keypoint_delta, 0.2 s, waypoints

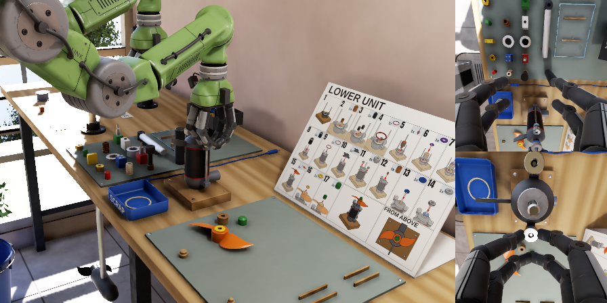R -21 404 1035, 0 100 0, 79 0 61, 13, tips 18 -14 145, 18 15 145, -18 5 141, -18 -4 141. L -186 331 1248, 0 100 0, 84 0 55, 65, tips 19 41 146, 18 -41 147, -18 -41 147, -18 41 147. Base. Camera 555, 1 38 93, 100 -4 0

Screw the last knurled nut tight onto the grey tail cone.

R497500498508500512492500489t501532480i500455469m500467476r500533476 L500500500496500498503500503t500500500i500500500m500499500r500500500 B500500500
